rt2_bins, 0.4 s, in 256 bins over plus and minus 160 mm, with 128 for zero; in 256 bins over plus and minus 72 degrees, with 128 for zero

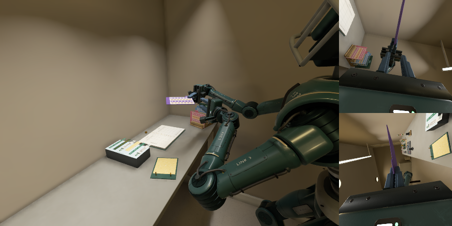R 599 12 307, -9 99 -6, 12 -5 -99, 2. L 491 46 299, 91 -40 14, -13 4 99, 30. Base. Camera 67 713 510, 67 -67 -31, -72 -70 -5

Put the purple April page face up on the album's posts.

0 128 128 128 128 128 128 255 162 135 127 127 128 127 186 128 128 128
